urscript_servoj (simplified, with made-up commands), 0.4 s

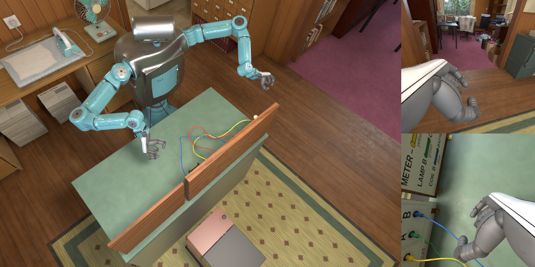R joints 72 74 -47 121 72 -81 164, 546 -327 186, 66 55 -50, -5 -64 -77, 30, tips 16 16 107, 16 78 107, 6 43 74. L joints 125 58 -125 106 -139 83 -14, 625 442 160, 70 6 -71, 7 -100 -1, 14, tips 17 -26 107, 17 -68 108, 6 -43 75. Torso joints 203. Base. Camera 1045 -599 1294, -35 38 -86, 68 73 4
right: servoj([1.2602, 1.2990, -0.8227, 2.1182, 1.2521, -1.4103, 2.8658])
right: rq_move(177)
right: set_thumb([0.016, 0.016, 0.107])
right: set_index([0.016, 0.078, 0.107])
right: set_middle([0.006, 0.043, 0.074])
left: servoj([2.1774, 1.0199, -2.1757, 1.8464, -2.4278, 1.4548, -0.2528])
left: rq_move(217)
left: set_thumb([0.017, -0.026, 0.107])
left: set_index([0.017, -0.068, 0.108])
left: set_middle([0.006, -0.043, 0.075])
set_torso([0.203])
set_base([0.000, 0.000, 0.0000])

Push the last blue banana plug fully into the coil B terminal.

right: servoj([1.2562, 1.3293, -0.8106, 2.1460, 1.2792, -1.4087, 2.8678])
right: rq_move(176)
right: set_thumb([0.015, 0.016, 0.107])
right: set_middle([0.006, 0.044, 0.075])
left: rq_move(216)
left: set_middle([0.006, -0.044, 0.074])
set_base([0.000, 0.000, 0.0001])
